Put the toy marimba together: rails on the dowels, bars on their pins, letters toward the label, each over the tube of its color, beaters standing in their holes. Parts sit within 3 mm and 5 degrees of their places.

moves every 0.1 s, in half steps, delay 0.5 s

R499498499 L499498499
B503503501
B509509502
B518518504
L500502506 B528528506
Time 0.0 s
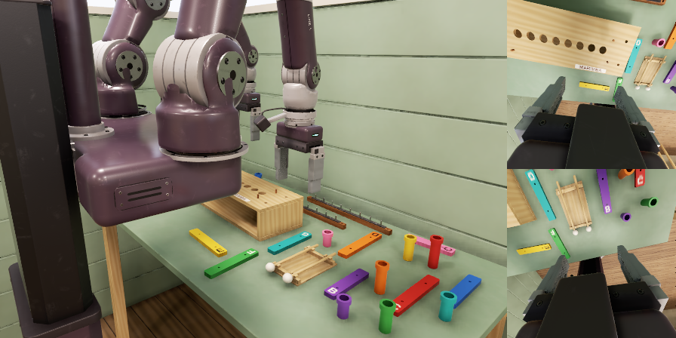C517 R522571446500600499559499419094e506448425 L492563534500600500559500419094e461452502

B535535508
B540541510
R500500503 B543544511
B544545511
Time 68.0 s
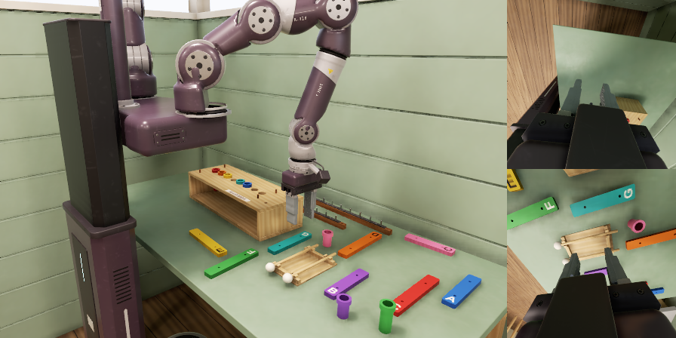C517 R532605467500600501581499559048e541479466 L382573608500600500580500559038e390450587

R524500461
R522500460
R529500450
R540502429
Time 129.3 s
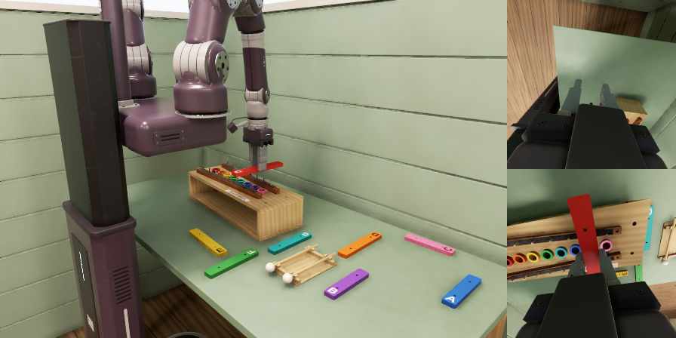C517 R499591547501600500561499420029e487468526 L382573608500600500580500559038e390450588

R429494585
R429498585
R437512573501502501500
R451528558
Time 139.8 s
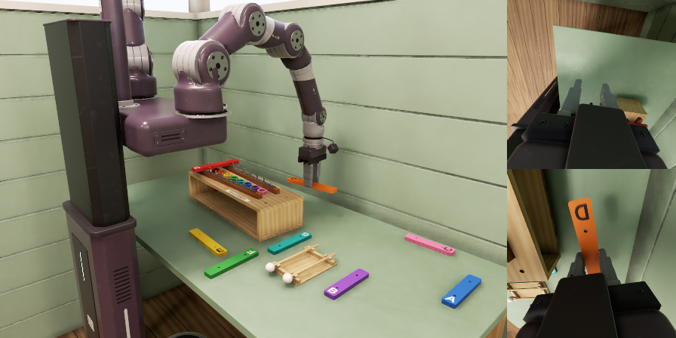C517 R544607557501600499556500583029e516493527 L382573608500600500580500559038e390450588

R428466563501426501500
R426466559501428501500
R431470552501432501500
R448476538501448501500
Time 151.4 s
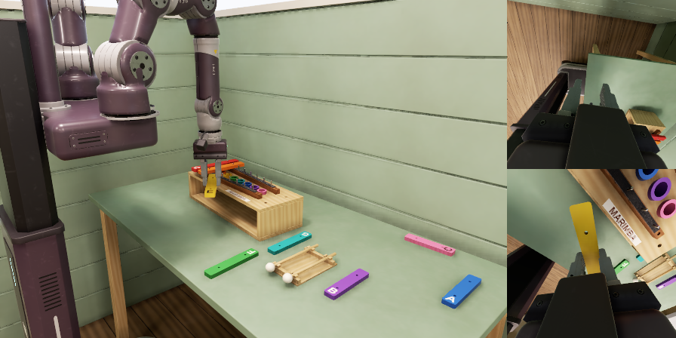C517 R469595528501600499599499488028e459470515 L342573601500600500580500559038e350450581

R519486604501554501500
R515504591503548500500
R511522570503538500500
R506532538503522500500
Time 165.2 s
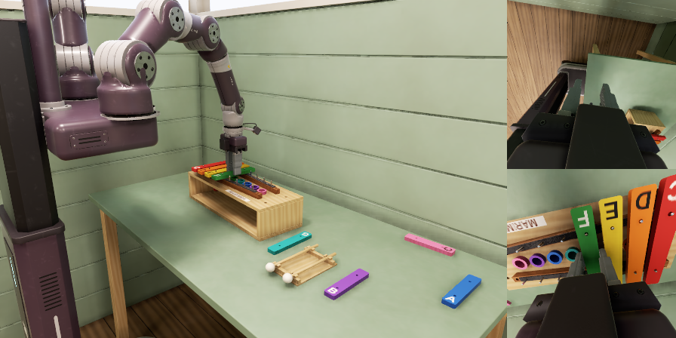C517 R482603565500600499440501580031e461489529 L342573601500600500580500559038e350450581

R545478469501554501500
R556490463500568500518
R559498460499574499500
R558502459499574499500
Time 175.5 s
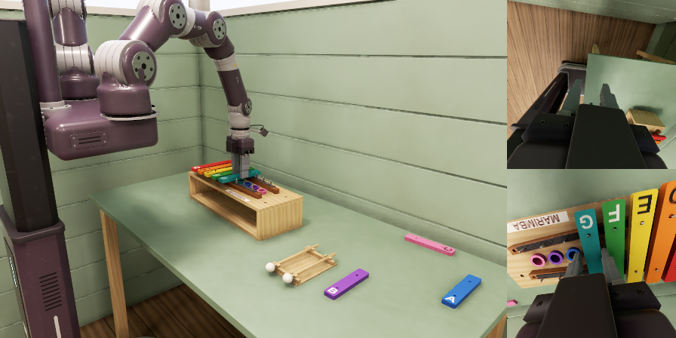C517 R488602557499600499440500580031e466487525 L342573601500600500580500559038e350450581

R554486415500560500500
R560484407500568500515
R560484407499570501500
R560482407500570500500
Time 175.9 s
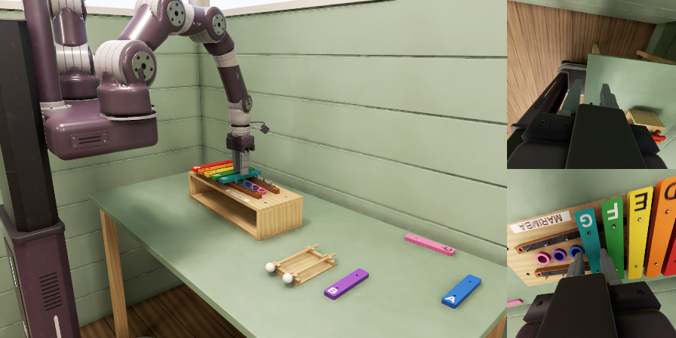C517 R491598551500600500453500588031e467483522 L342573601500600500580500559038e350450581

R560482407499570499500
R560484404497570500500
R562484405497570500500
R560488407499570499500
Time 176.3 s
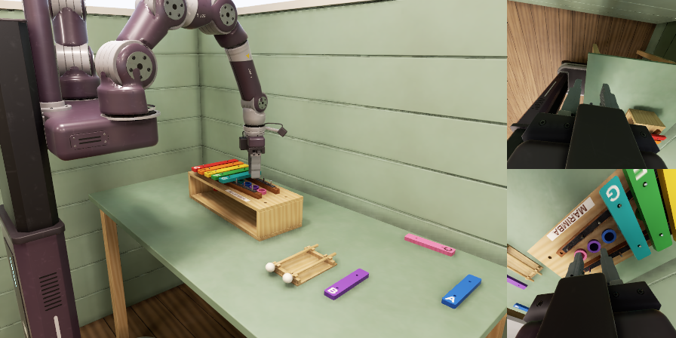C517 R502596535499600500495500600046e476478511 L342573601500600500580500559038e350450581

R559494408499568499500
R547504425499554501500
R531516451499534501500
R515516475499518499500
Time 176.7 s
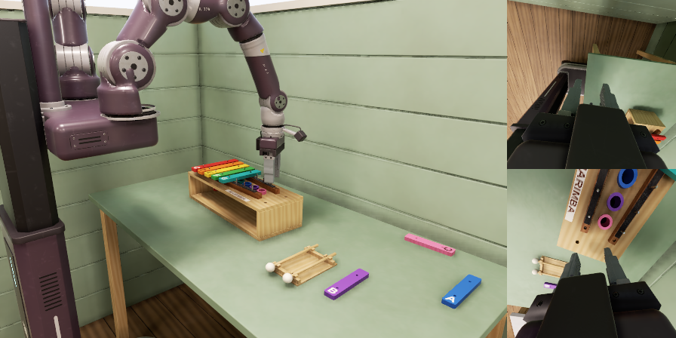C517 R515592515499600500545500589046e484475498 L342573601500600500580500559038e350450581

R506508492
hold
R499498499
hold
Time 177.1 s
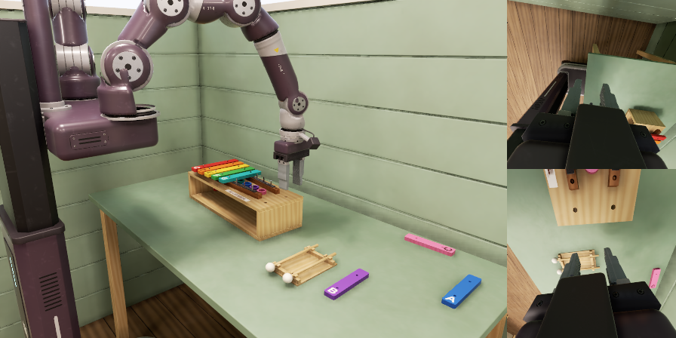C517 R525593500499600501576501565046e490477488 L342573601500600500580500559038e350450581

hold
hold
B502495500
B506486500
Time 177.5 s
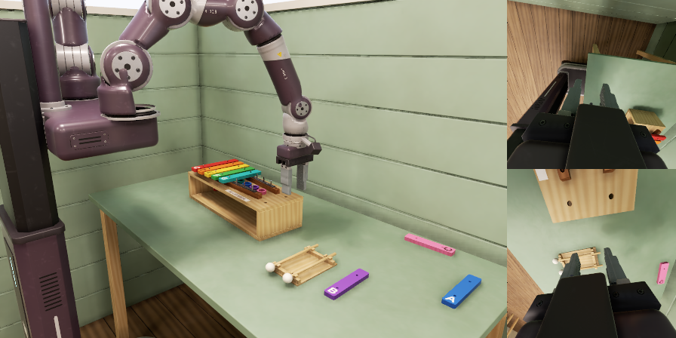C517 R526594499500600500578500563046e490478488 L342573601500600500580500559038e350450581

B511476500
B515466500
B519458500
B522451500
B524445499
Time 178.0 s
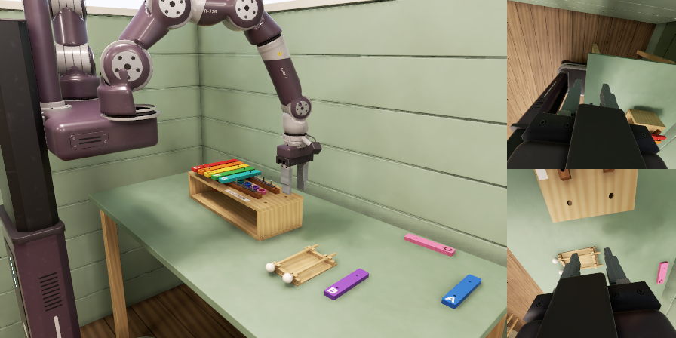C517 R527594498500600500578500563046e493478486 L343574601500600500580500559038e352450580

B526441499
B527439500
B528438500
B527440500
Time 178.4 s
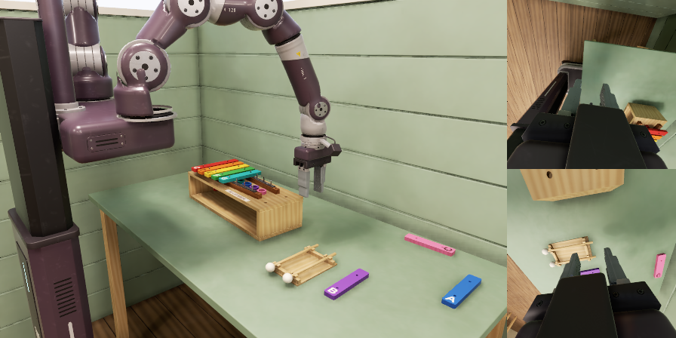C517 R543594490500600500578500563046e510478478 L359573593500600500580500559038e370450571

B525442500
B523447499
B521454499
B517461500
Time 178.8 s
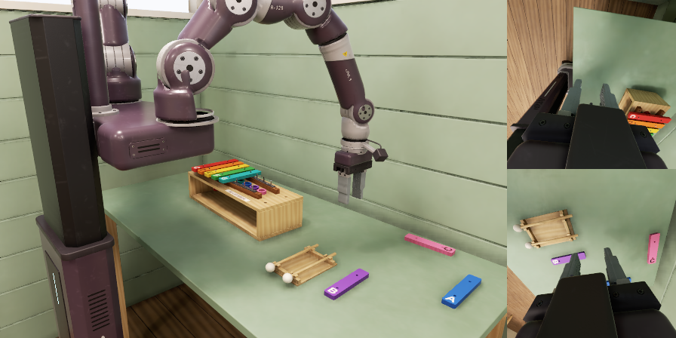C517 R571594477500600500578500563046e535478466 L387573579500600500581500559038e395450559

B513469500
B509479500
B505490500
hold
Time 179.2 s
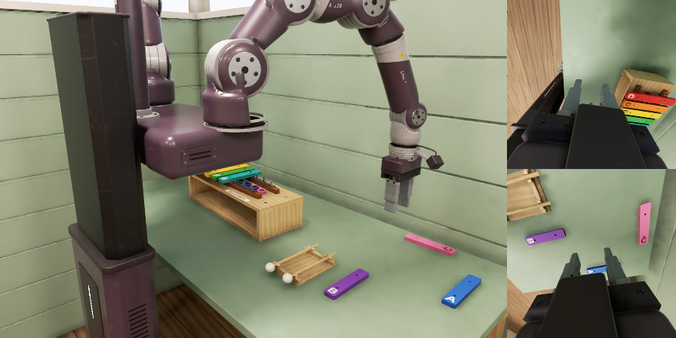C517 R594595465500600500578500562046e558478454 L411573568499600500581500559038e418450548

hold
hold
hold
hold
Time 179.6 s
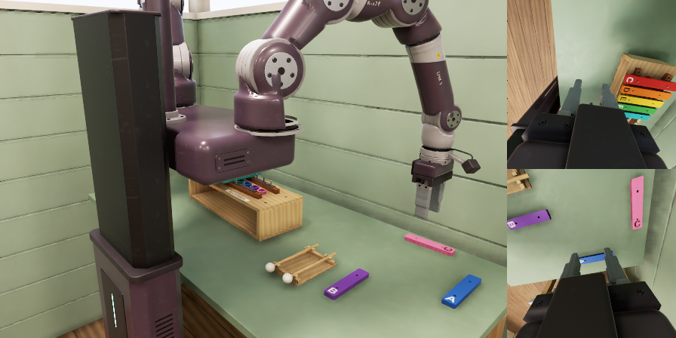C517 R604595460500600500578500562046e567478450 L420573563499600500581500559038e427450543

R506506492500512500500
R509514486500526500500
R515526478500544500500
R520536469500562500500
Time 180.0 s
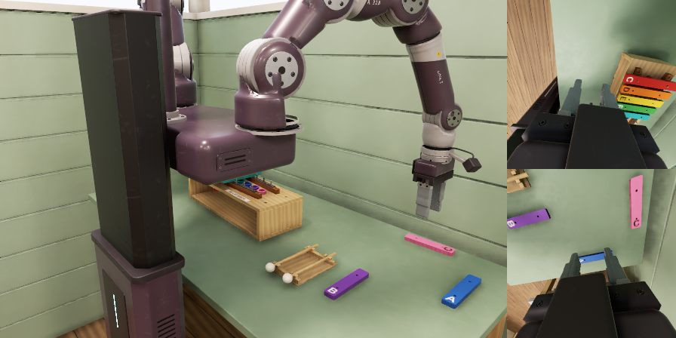C517 R603594461500600500578500562046e567478450 L419573564500600500581500559038e427450543

R525542462501572499500
R526544461501576499500
R526546461500576500500
R526544461500576500500
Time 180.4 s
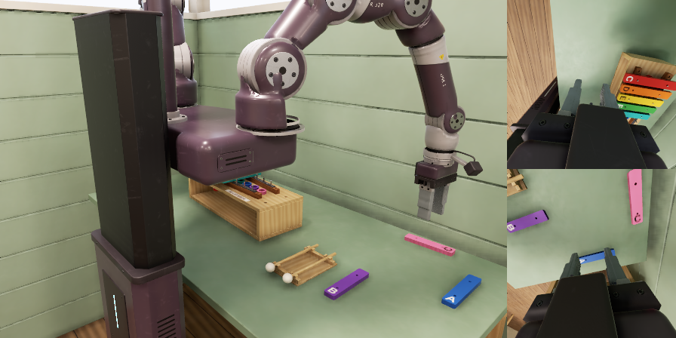C517 R605598458500600500588501547046e570481448 L419573564500600500581500559038e427450543

R526544461499576499500
R526546461499576499500
R525548462501574499500
R521550466501568499500
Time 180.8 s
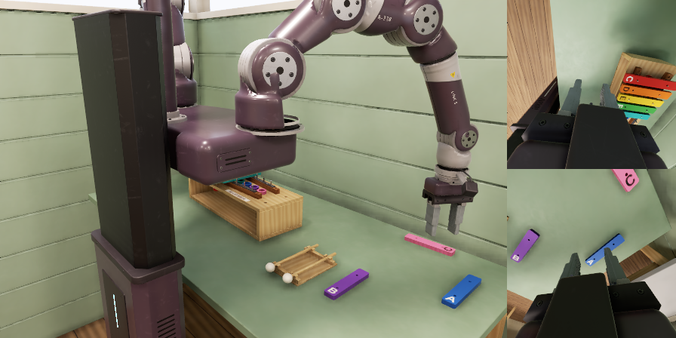C517 R610606451499600500600501500046e575491444 L420573564500600500581500559038e427450543

R515546478499544499500
R507536490499518499500
R500520497
R499504499500500497500
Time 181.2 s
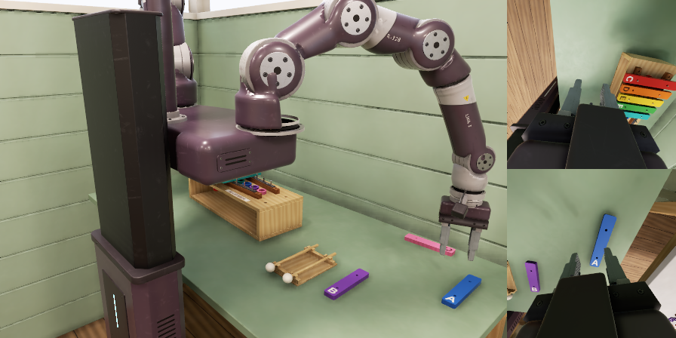C517 R616617443499600500584501445046e579502438 L419573564500600500581500559038e427450543

hold
hold
R497512500
R497526500
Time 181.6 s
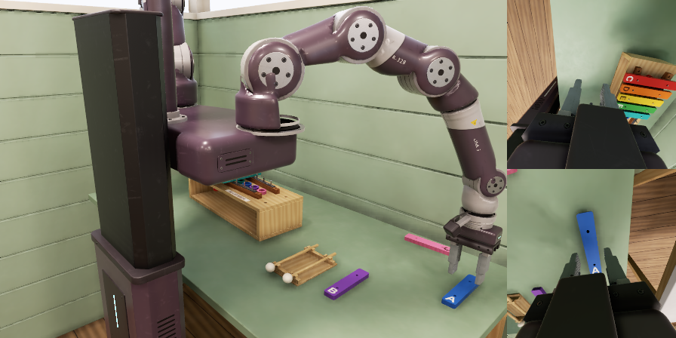C517 R619626439499600500566500425046e580511437 L420573564500600500581500559038e427450543

R496532498501502501500
R497528497
R497518497
hold
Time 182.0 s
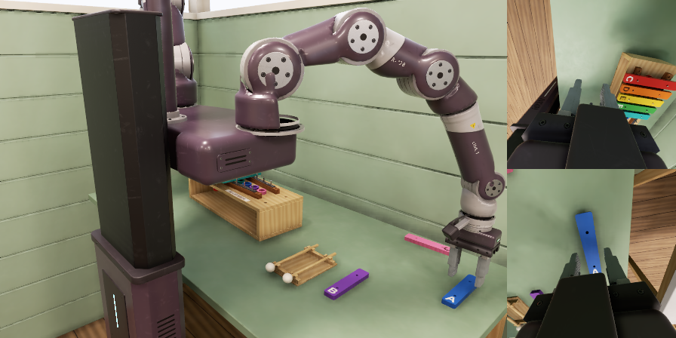C517 R619626439500600500566500425046e580512437 L419573564500600500581500559038e427450543

hold
R497498500501500499460
R497498500500500500460
R499498499500500500470
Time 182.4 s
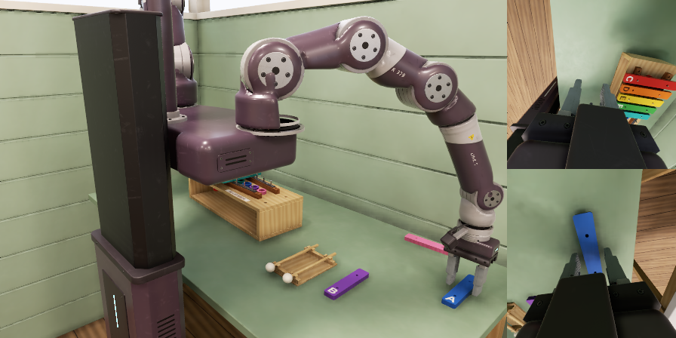C517 R618633439499600500565501424046e580518436 L420573564500600500581500559038e427450543

hold
hold
hold
hold
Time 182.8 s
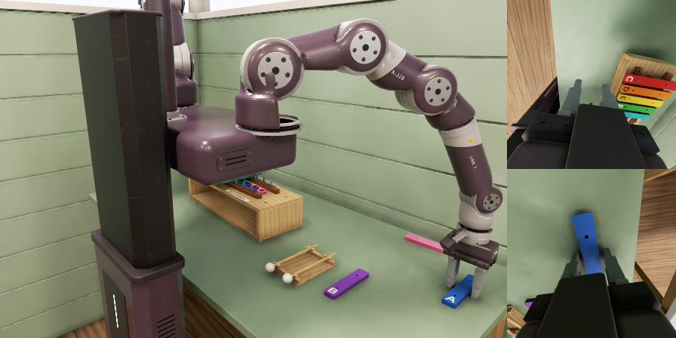C517 R618633439500600500565500424029e580518436 L419573564500600500581500559038e427450543

hold
R497498500
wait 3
R499484499
R494474503
R476472521
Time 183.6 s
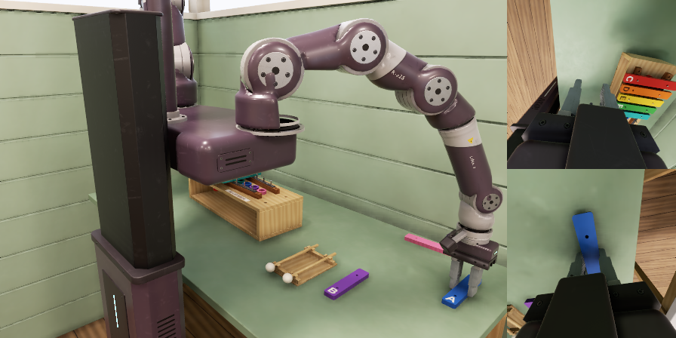C517 R618633439500600501565501424028e580518436 L420573564500600500581500559038e427450543

R452476540
R432474557
R422472566500502500500
R419472569
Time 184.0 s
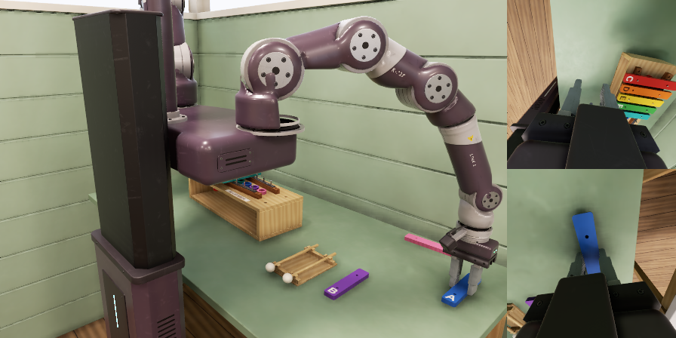C517 R617630440500600501565500424028e580515436 L420573564500600500581500559038e427450543

R417472569
R418472570500502503500
R416472572
R416472572
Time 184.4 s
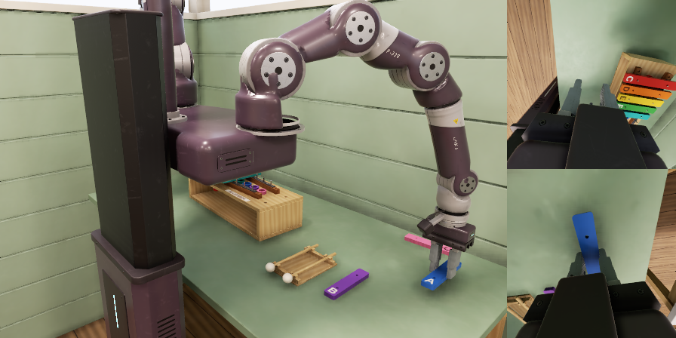C517 R605625451501600500565499424028e576504445 L420573564500600500581500559038e427450543

R418472570
R419472569503502503500
R417472569
R418472570
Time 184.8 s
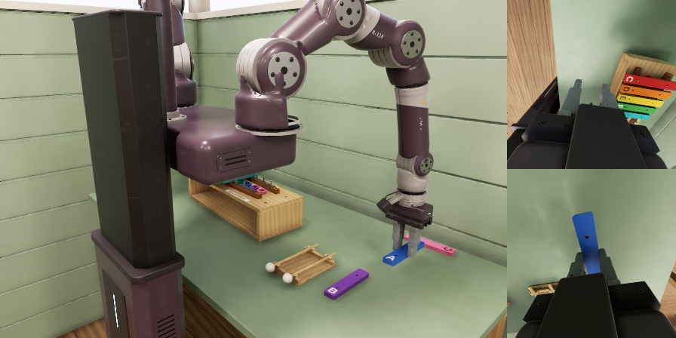C517 R588620466501600499564499423028e568495458 L419573564500600500581500559038e427450543

R419472572
R419470572501502501500
R418470570
R418472570
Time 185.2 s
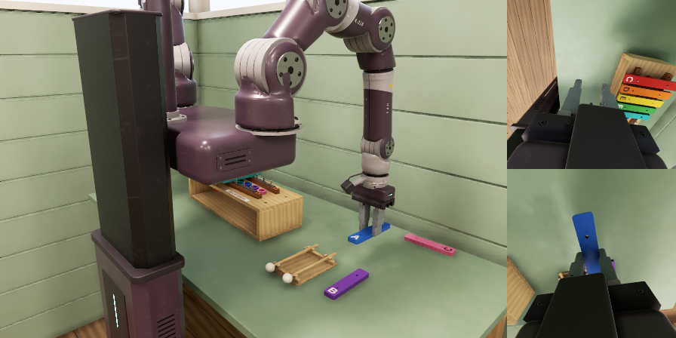C517 R568613483500600500563500422028e556488471 L419573564500600500581500559038e427450543

R418472570
R419472572501502501500
R418472570
R418472568
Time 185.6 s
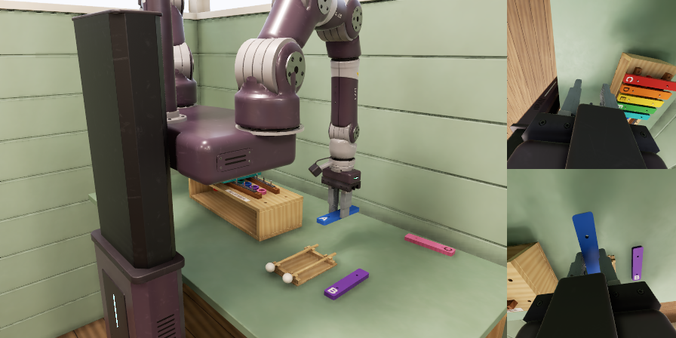C517 R553608497501600500562499422028e542482482 L419573564500600500581500559038e427450543

R418470570
R418470570501502504500
R418472570
R419472572
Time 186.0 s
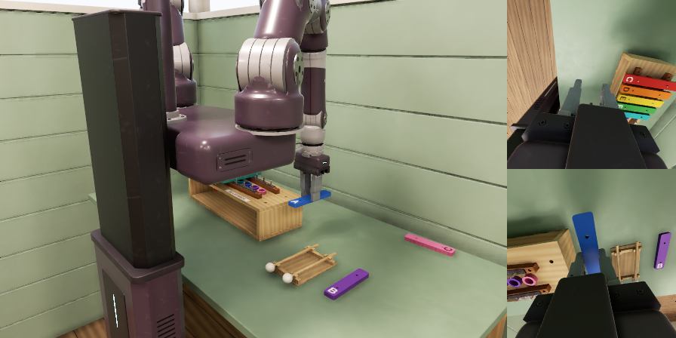C517 R536602512501600500561499421028e526479490 L419573564500600500581500559038e427450543

R418472570
R418472570501502501500
R419476569
R428494561
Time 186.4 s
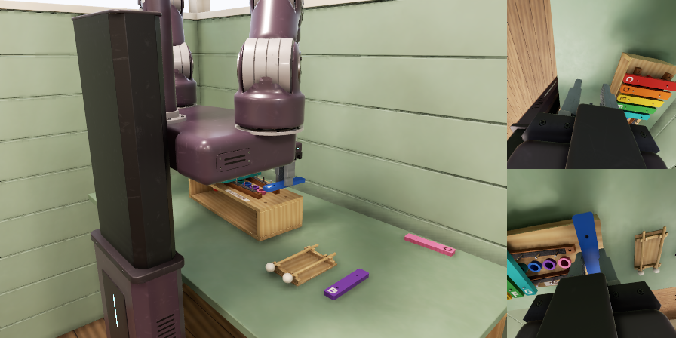C517 R516595529501600500561500421028e513477494 L419573564500600500581500559038e427450543

R442514550
R467526529
R490530510
R500520500
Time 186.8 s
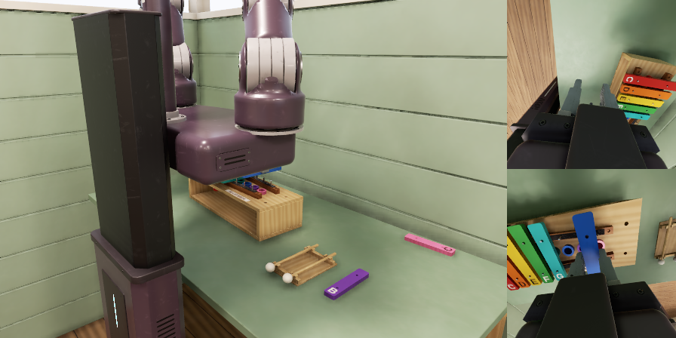C517 R501591542501600500560499420028e502480498 L419573564500600500581500559038e427450543

hold
hold
hold
hold
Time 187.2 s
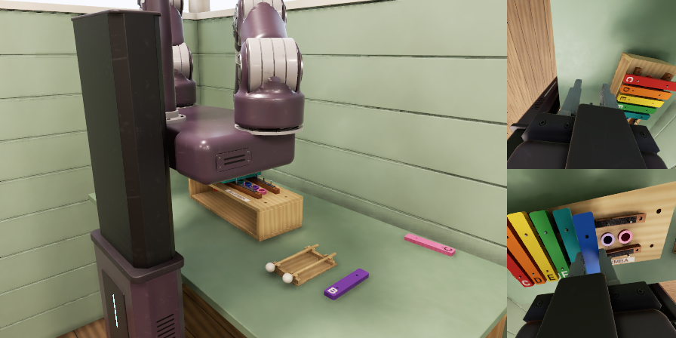C517 R493596549501600500560500420028e497488501 L419573564500600500581500559038e427450543

hold
R503498497
hold
R503498497
hold
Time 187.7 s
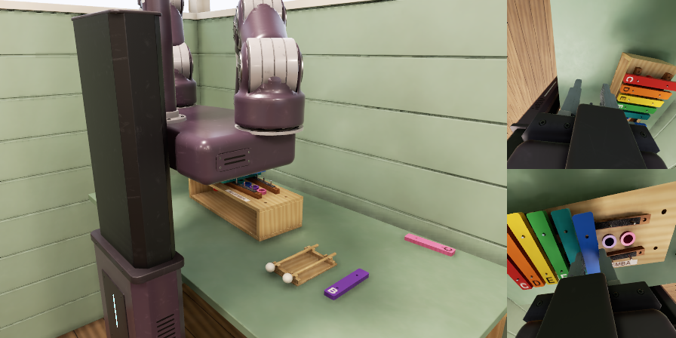C517 R493597549500600500560500420028e497488501 L419573564500600500581500559038e427450543

hold
hold
R503504500500502500500
R506510503
R504512502
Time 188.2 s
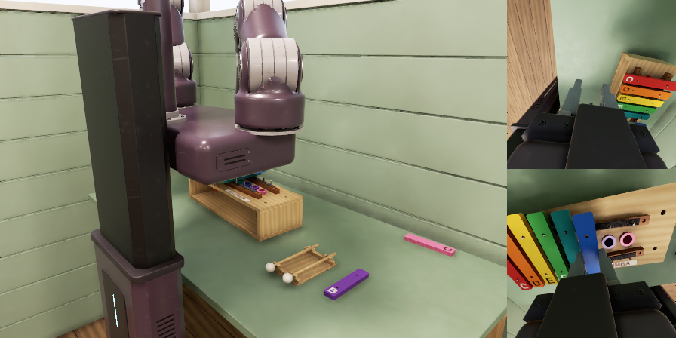C517 R494597549500600500560500420028e497488501 L419573564500600500581500559038e427450543

R501508501
R501508499
R500508497
R500506497
R502506496
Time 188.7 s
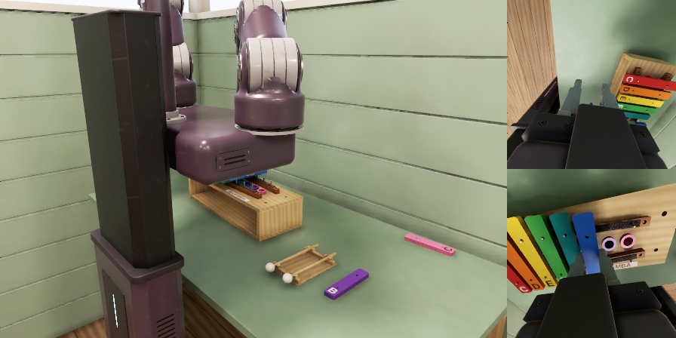C517 R494599550500600500559500419028e498490502 L419573564500600500581500559038e427450543

R502506496
R500508497
R499506499
R499504499
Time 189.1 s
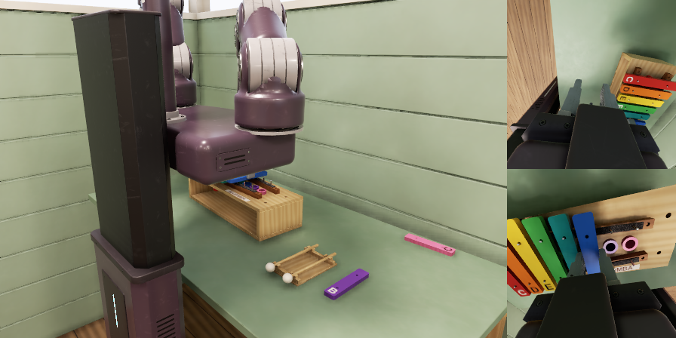C517 R494601550500600500559500419028e498492502 L419573564500600500581500559038e427450543

hold
hold
R500500497500500500510
R500500497500500500503
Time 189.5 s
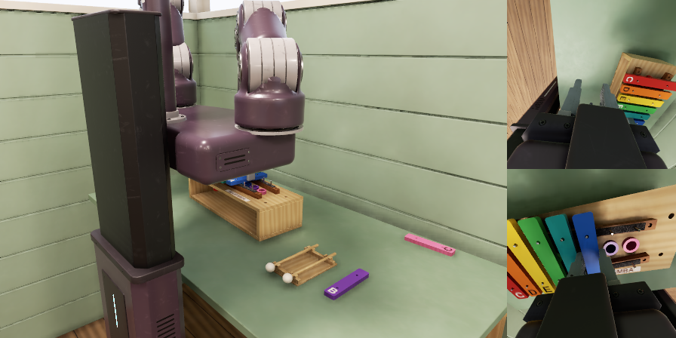C517 R494603550500600500559500419028e498493503 L419573564500600500581500559038e427450543

R500492500
R500482497
R507472485
R521466464
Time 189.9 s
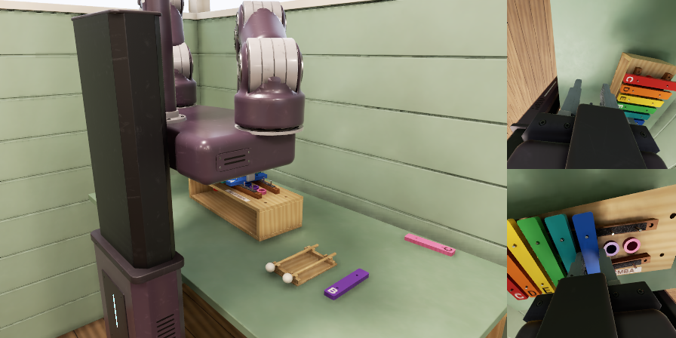C517 R495603550501600500559500419037e498493503 L419573564500600500581500559038e427450543

R534472440
R546484417499498501500
R556496405499496501515
R557502401
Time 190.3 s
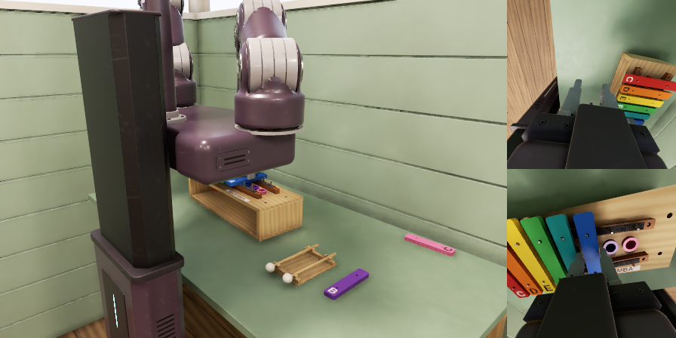C517 R496599548501600501559500419031e498490502 L419574564500600500581500559038e427450543

R557504401499498499500
R556504402
R554506401499498499500
R554506401499498499500
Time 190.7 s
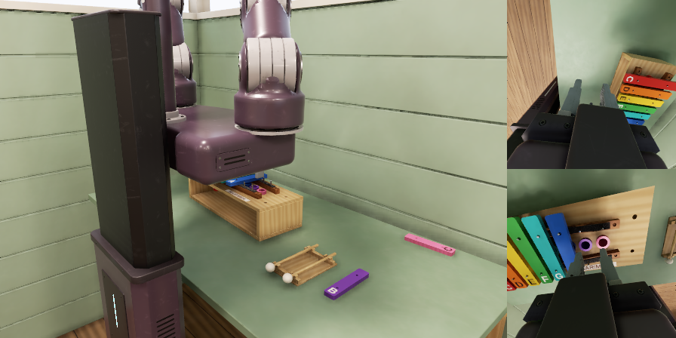C517 R506596531499600501561501421046e504479496 L419573564500600500581500559038e427450543

R557506401499498499500
R557506401499498499500e548494460 Le499500501
R556506402499496499500e550498454
R556506402e563498467 Le500502500
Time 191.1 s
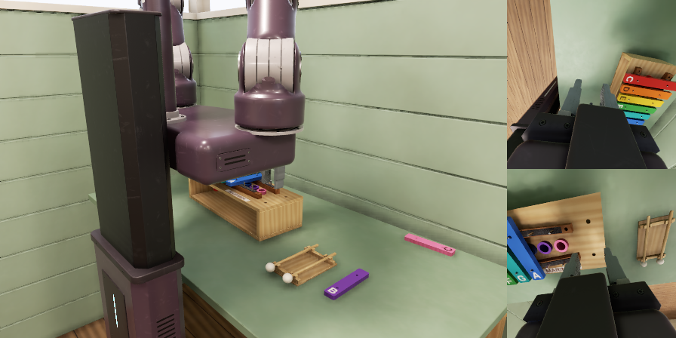C517 R516597513500600501562501421046e513473489 L419573564500600500581500559038e427450543

R557504401497498500500e575500475 Le501500499
R559504402497498500500e577502459
R557506401499498499500e575506445
R554508401497498497500e576510435
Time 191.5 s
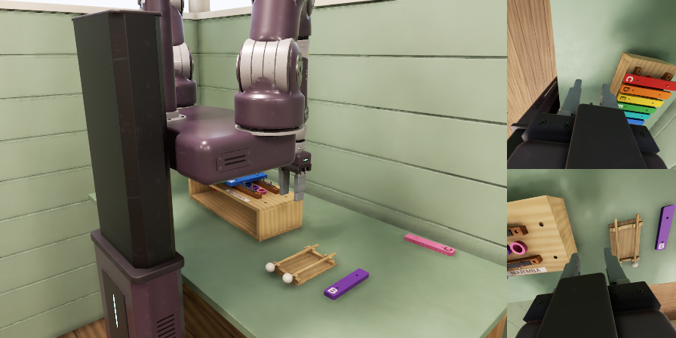C517 R529598489500600501564500423046e523472481 L419573564500600500581500559038e427450543

R554512401497498497500
R553520402497498497500
R547538413497498497500
R538564433497498497500
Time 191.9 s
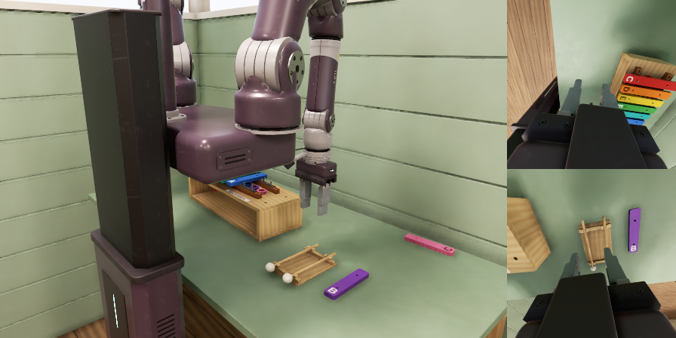C517 R541600469499600501565501424046e541472472 L419573564500600500581500559038e427450543

R525582457
R512588480
R502576496
R500554500
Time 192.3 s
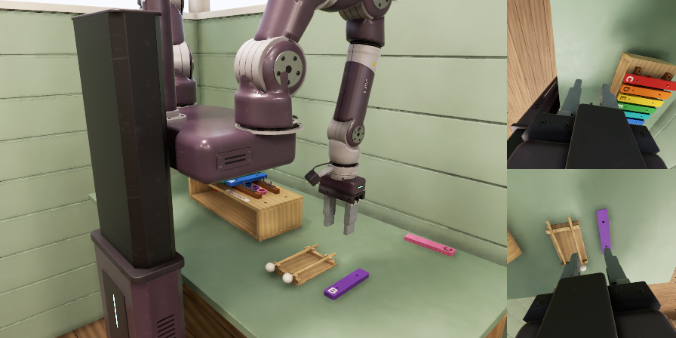C517 R551606450499600501566501425046e557477455 L419573564500600500581500559038e427450543

R500532500
hold
hold
hold
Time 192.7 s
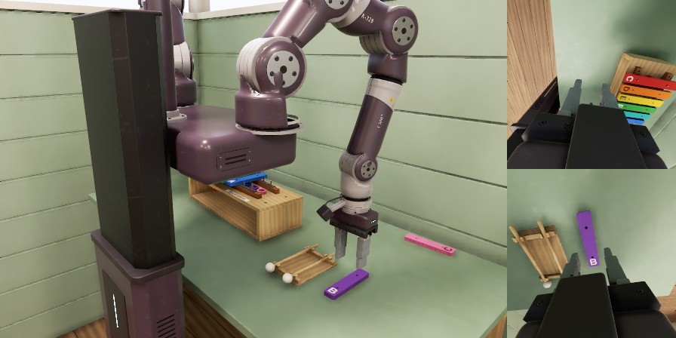C517 R553623446500600500566500425046e565495451 L419573564500600500581500559038e427450543

hold
R499514501
R497528503
R497534503
